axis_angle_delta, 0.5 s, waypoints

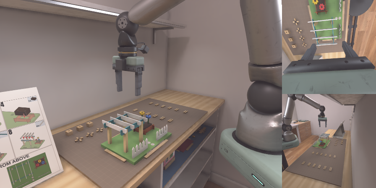R 474 -150 1048, 0 0 -100, -67 74 0, 80. Base. Camera 521 447 1202, -15 -95 -27, -99 15 0

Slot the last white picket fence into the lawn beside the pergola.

done
